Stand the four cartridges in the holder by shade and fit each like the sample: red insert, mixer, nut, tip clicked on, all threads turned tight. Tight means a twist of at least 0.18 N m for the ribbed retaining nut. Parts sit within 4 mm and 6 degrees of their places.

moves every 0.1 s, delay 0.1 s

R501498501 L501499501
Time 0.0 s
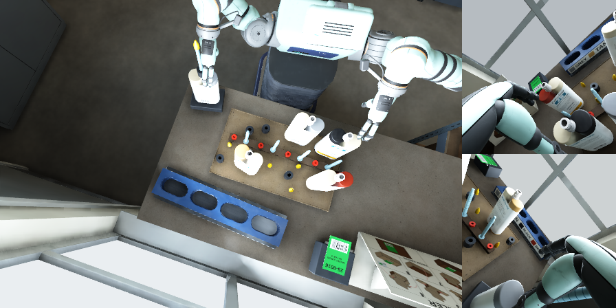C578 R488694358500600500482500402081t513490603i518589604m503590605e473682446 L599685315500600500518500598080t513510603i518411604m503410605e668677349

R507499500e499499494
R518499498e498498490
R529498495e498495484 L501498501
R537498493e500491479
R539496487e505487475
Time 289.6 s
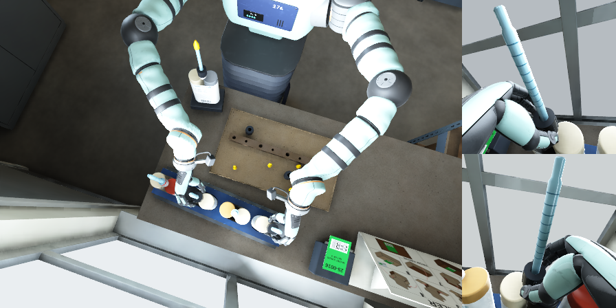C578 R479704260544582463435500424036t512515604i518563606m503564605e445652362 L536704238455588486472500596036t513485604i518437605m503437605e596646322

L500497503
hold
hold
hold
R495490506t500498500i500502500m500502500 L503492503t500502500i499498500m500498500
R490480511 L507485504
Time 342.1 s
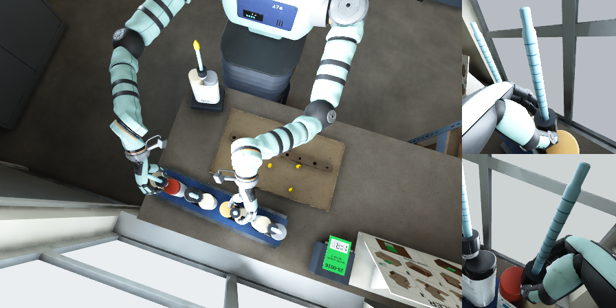C578 R451703270546589491478501402036t513515604i518563605m503563605e431679369 L508703249463581456423499564036t512485605i518436606m504436605e562691325

R502498500499478500500 L499499504500477499500
hold
R503498503500499501500t500501501
L502499503
R501498502t500501500
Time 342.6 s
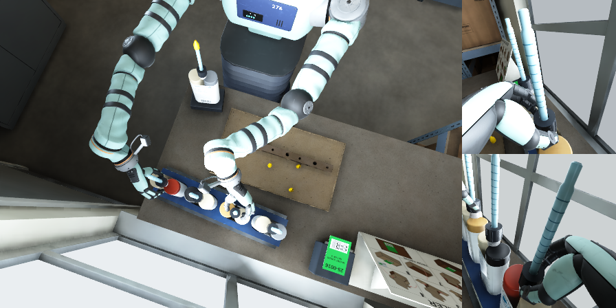C578 R451703270547588502505500400036t513515604i518563605m503563605e437677365 L508703249477582447408500540036t512485605i518436606m504436605e553686328

Rt500504500i500498500m500497500 Lt500496500i500505500m500503500
Rt500506500i500492500m500491500 Lt500491500i500507500m500509500
Rt500502500i500498500m500499500 Lt500494500i500507500m500510500
Rt500507498i500498499m500500499 Lt500495500i500507500m500505500
Rt501513497i499496499m500500499 Lt500495499i500506499m500501499
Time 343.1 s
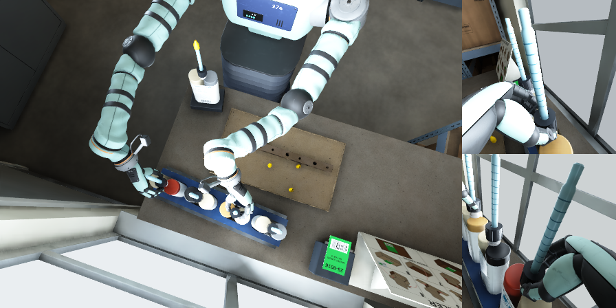C578 R451703270547588502505500400029t513517605i518559605m503559605e437677365 L508703250477582447408501540026t512481605i518441606m504443606e553686328

Rt501514497 Lt501487497i499509497m500502498
R501498502500503500500t501508498i500497499m500499499 L501499501500503500500t502480494i499513496m500505498
R500498503500515500500t501511497i500492498m500496499 L502499500500515500500t501485496i499510497m500504499
R501498504500528500500i500491498 L504498500500529500500
R502499505500537500500 L505499500500540500500t501485495i500512496m500505498e554517485
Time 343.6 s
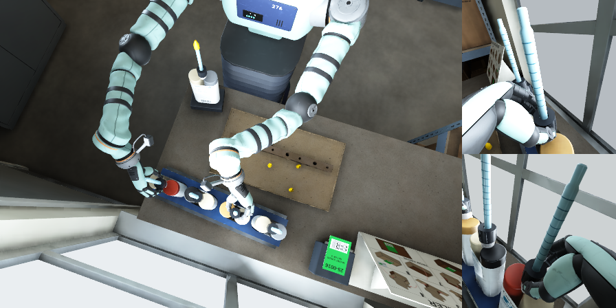C578 R450703271546588492483500402025t512522604i518559605m503559604e430679370 L508703249466582454420500559024t513479605i518442606m503442605e562691326

R503499506500542500500t502513497i499490498m501496499 L505499499500546500500t501483495i500513496e557508486
R504499505500545500500t502515496i499489497m501495499 L504499498501548500500t501481494i499514496m500506498e551501489
R503499504500546499500t503517495 L503499497501549501500
R501498503499546499500 L502499496500549501500
R502498503499545500500 L501498496500548501500
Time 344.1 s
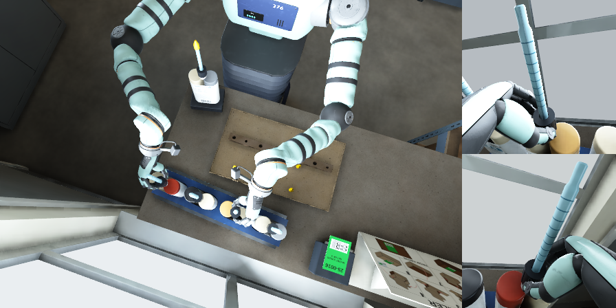C578 R451703272525588460416500446024t512521604i518558605m504558605e429676370 L508703249444583498496500600024t513479604i518443606m503443605e585692321

R503498503500542500500 L501498496500544501500
R503498503500537500500 L501498497500537501500
R502498503500522500500 L500498500500523501500
Rt502514497i499491498m500497499
Rt502511497i499493498
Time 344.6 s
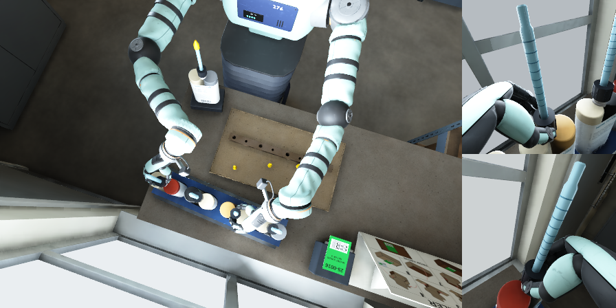C578 R451703272503588453400500495024t512521604i518558605m504558605e442674362 L508703248450582528548500588024t513479604i518443606m503443605e578683319

Lt500484496i500512497m501504499
Rt502510498i500494499m500498500 Lt500490498i500508498m501502500
Rt501503500i500498500m500499500 Lt500496500i500503500m500501500
Rt500499500i500501500m500501500 Lt500500499i499500500m499500500
Rt500499500i500501500m500501500 Lt500501500i499499500m499499500
R500498502500498500500t500499500i500502500m500502500 L501498503500497500500t500501500i499498500m500498500
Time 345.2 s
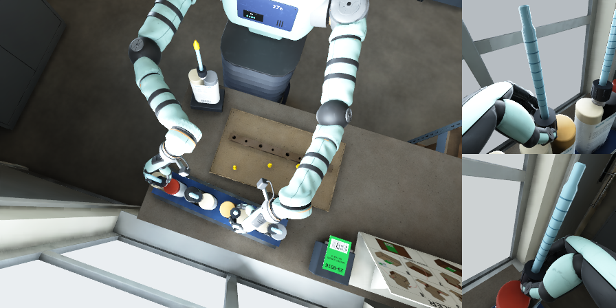C578 R451703272503588453400500494027t512519604i518559605m503558605e442674361 L508703248450582527547500588026t513481605i518442606m503443605e578683319

R499498501500485500500t500499500i500503500m500503500 L502498503500485500500t500502500i500498500m500497500
R498498501500471500500t500498500m500503500e473501517 L502498505500471500500t500504500i500495500m500495500
R497498501500460500500 L500498507499461500500t500503500i500496499
R497498500500454500500 L499499508499455500500i500498499m501497500
R497497499500452499500t500498500m500501500 L498499507500452500500
